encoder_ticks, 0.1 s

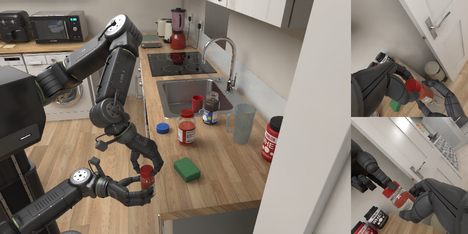R joints 40 2 -81 93 134 61 -8, 499 198 132, 51 86 0, 86 -51 0, 35, tips 13 15 104, 17 63 105, 3 64 105, -10 63 102, -23 74 92. L joints 135 36 -139 121 74 -67 112, 501 197 189, -1 0 -100, -87 -49 1, 30, tips 15 -18 105, 20 -60 105, 6 -62 105, -9 -36 47, -18 -35 43. Torso joints 791. Camera 875 -180 680, -50 70 -51, 81 58 0
2505,2071,1130,3107,3572,2747,1958,35,13,15,104,17,63,105,3,64,105,-10,63,102,-23,74,92,3582,2456,468,3430,2886,1287,3317,30,15,-18,105,20,-60,105,6,-62,105,-9,-36,47,-18,-35,43,791

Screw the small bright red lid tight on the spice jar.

2549,2141,1121,3130,3621,2590,1988,21,17,52,90,17,43,99,4,52,101,-10,58,101,-23,74,92,3535,2598,532,3465,2797,1355,3064,15,16,-56,88,17,-40,99,5,-42,98,-9,-36,47,-18,-34,43,792
